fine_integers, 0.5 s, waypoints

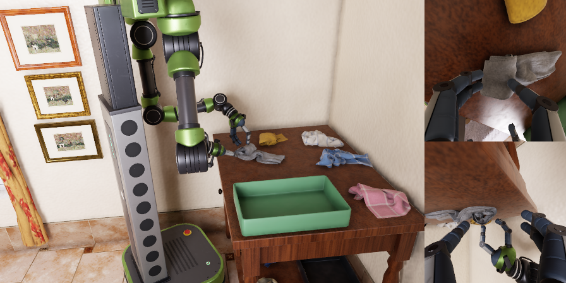R 319 -64 824, 69 46 -56, -55 83 0, 89, tips 0 -54 146, 12 52 147, -12 53 147. L 458 2 819, 13 -30 -95, 37 -87 32, 41, tips 0 30 145, 12 -29 147, -12 -29 147. Base. Camera -327 -1252 1542, 39 81 -43, 89 -46 -5
31867,-6374,82413,-6259,20970,3376,8933,0,-5394,14572,1152,5247,14682,-1151,5251,14687,45845,216,81863,27620,5576,940,4127,0,2985,14546,1152,-2852,14667,-1151,-2852,14681,0,0,0

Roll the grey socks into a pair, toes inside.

31838,-6346,82428,-6260,20966,3372,8976,0,-5368,14564,1152,5256,14651,-1151,5259,14655,45490,833,79469,26086,5214,1347,4018,0,2918,14546,1151,-2789,14668,-1151,-2789,14681,0,2,2
